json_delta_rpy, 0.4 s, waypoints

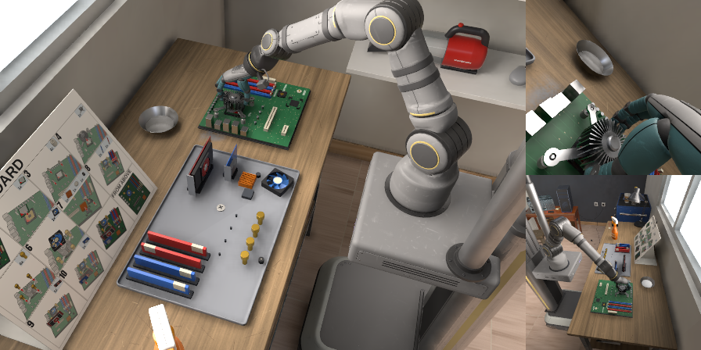R 562 -151 59, 1 0 -100, 100 0 1, 52, tips 13 7 105, 18 71 105, 4 71 106. Base. Camera 207 797 926, 18 -63 -76, -95 -31 3

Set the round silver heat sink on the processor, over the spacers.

{"arm": {"position": {"x": -0.1, "y": 0.2, "z": -10.1}, "grip": 0.47, "thumb": {"thumb_x": 0.8, "thumb_y": 11.6, "thumb_z": 0.0}, "index": {"index_x": -0.3, "index_y": -7.6, "index_z": -0.2}, "middle": {"middle_x": 0.1, "middle_y": -4.4, "middle_z": -0.3}}, "base": {"forward": 0.0, "left": 0.1, "turn_left": 0.0}}
